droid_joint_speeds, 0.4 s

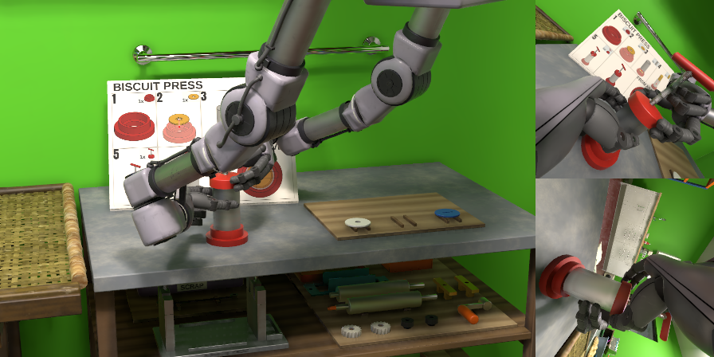R joints 19 5 47 -110 100 -16, 446 -50 886, 36 85 -38, -92 39 -1, 58, tips 15 11 124, 24 84 125, 5 84 125, -11 40 63, -27 38 57. L joints 22 -4 40 88 -70 -32, 453 -39 843, -37 -91 -17, -93 38 0, 47, tips 15 -13 125, 23 -75 126, 5 -75 125, -12 -43 56, -28 -40 51. Torso joints 570. Base. Camera -571 1296 1349, 55 -79 -27, -83 -56 -1

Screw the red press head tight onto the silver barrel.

[-0.49, -0.02, 0.64, 0.29, -0.63, 0.37, 0.55, -0.002, 0.003, -0.003, -0.003, -0.006, -0.002, 0.000, -0.008, -0.004, 0.000, 0.001, -0.011, 0.000, 0.000, -0.007, 0.01, 0.00, -0.01, 0.00, 0.00, 0.00, 0.67, 0.000, 0.000, 0.000, 0.000, 0.000, 0.000, 0.000, 0.000, 0.000, 0.000, 0.000, 0.000, 0.000, 0.000, 0.000, 0.000, 0.000, 0.000, 0.000]
